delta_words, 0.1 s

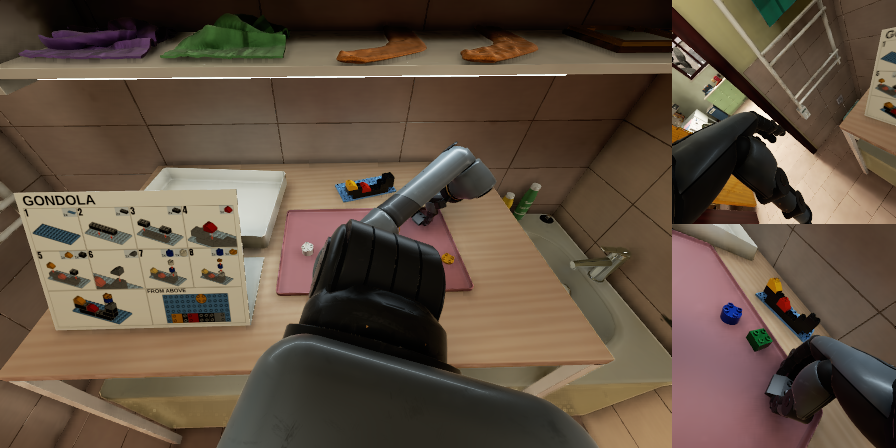R 254 574 611, -1 100 0, -48 0 88, 26, tips 17 25 123, 25 67 125, 6 68 125, -13 40 64. L -507 246 -32, 0 100 0, 96 0 -27, 96, tips 17 13 122, 29 -106 123, 6 -107 125, -18 -107 121. Base. Head -75 45. Camera 594, 0 70 71, 100 0 0

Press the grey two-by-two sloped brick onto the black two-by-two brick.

R left 1 up 1 away 1 close 15t503529490i499484495m500485494r500500497 L right 0 B500500500
